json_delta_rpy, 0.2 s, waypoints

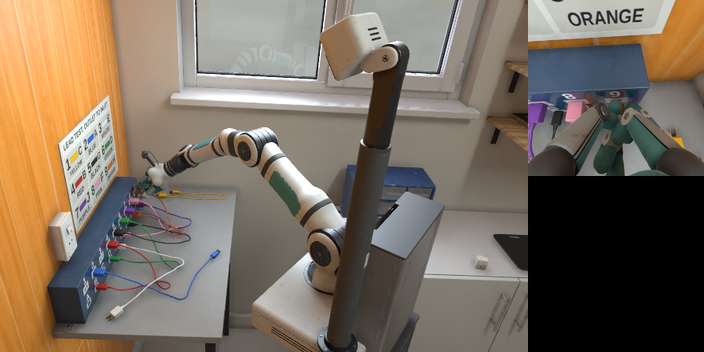R 894 -14 105, 64 48 -60, -7 -74 -67, 22, tips 0 24 108, -23 9 81, 15 18 147, 4 -8 128, -27 -4 144. Base. Camera -285 824 944, 51 -71 -48, -80 -60 5

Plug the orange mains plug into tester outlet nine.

{"arm": {"position": {"x": -3.5, "y": -1.7, "z": -2.4}, "rotation": {"roll": -0.9, "pitch": 0.6, "yaw": 0.0}, "grip": 0.19, "thumb": {"thumb_x": 0.0, "thumb_y": 4.7, "thumb_z": -7.5}, "index": {"index_x": 3.0, "index_y": -2.0, "index_z": 12.8}, "middle": {"middle_x": 0.3, "middle_y": 0.5, "middle_z": 0.4}, "ring": {"ring_x": 7.0, "ring_y": -6.0, "ring_z": -11.0}, "little": {"little_x": 0.0, "little_y": -1.0, "little_z": -4.0}}}
